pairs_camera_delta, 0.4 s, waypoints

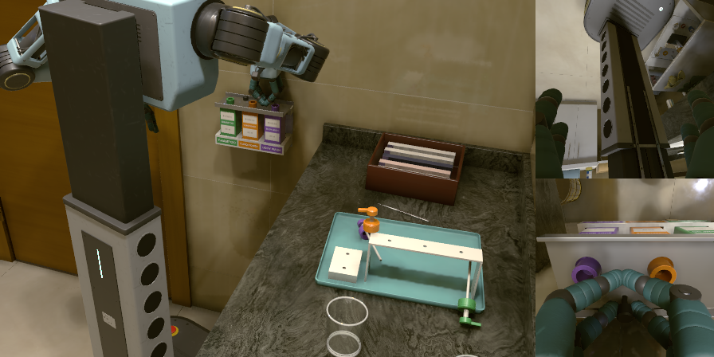R -5 -234 1785, 2 82 57, -95 -17 27, 0, tips 18 -7 128, 19 3 128, -19 12 131, -19 -13 131. L -377 -136 1647, 6 100 -7, 99 -7 -11, 112, tips 19 66 131, 19 -66 131, -19 -66 131, -19 66 131. Base. Camera 1644, 1 -86 -51

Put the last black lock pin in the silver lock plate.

R: position x=+0 y=+5 z=+3 rotation rx=-0.3 ry=-0.1 rz=+0.1 grip=+3 thumb thumb_x=+0 thumb_y=-4 thumb_z=+1 index index_x=+0 index_y=+3 index_z=+1 middle middle_x=+0 middle_y=-8 middle_z=-3 ring ring_x=+0 ring_y=+8 ring_z=-3 | L: position x=+0 y=+0 z=+0 | base forward=+0 left=+0 turn_left=+0.0
